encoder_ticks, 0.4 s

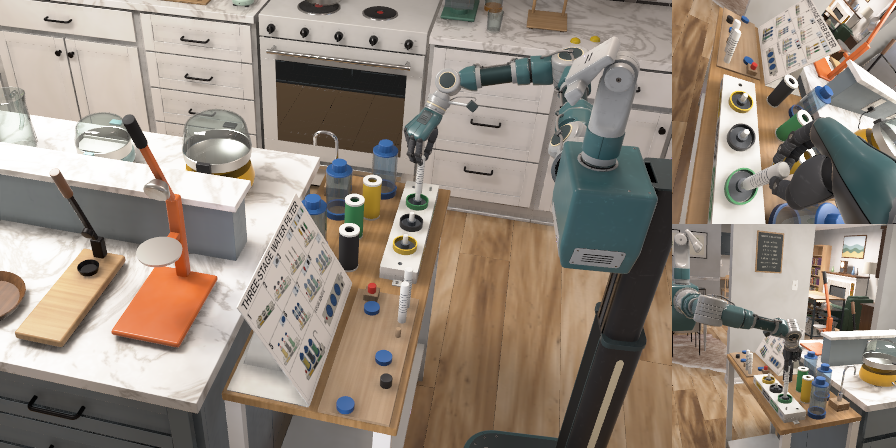R joints 38 100 -52 96 131 -57 -68, 409 -444 1058, 0 0 -100, 62 79 0, 13, tips 15 31 124, 23 60 125, 6 59 125, -10 43 56, -22 42 51. Torso joints 790. Base. Camera 415 1377 2185, 10 -79 -60, -99 -14 2
2481,3183,1457,3145,3541,1404,1275,13,15,31,124,23,60,125,6,59,125,-10,43,56,-22,42,51,790,0,0,2048

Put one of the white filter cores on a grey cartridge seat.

2477,3180,1450,3144,3542,1413,1269,0,15,47,119,22,53,123,6,49,120,-11,44,55,-22,42,51,790,0,0,2048
